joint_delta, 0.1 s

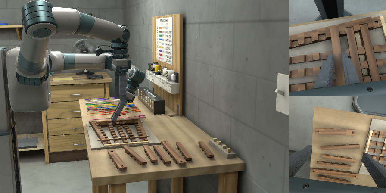R joints -11 120 18 123 -62 78 -142, 429 -423 263, 0 0 -100, 0 100 0, 128. L joints 88 20 -98 99 -64 88 -103, 451 33 67, -50 0 -86, -1 100 0, 21. Torso joints 707. Base. Camera 237 -1828 550, 20 96 -19, 98 -21 -1

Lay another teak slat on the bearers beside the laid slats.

L498499499499498499499479 B500500500
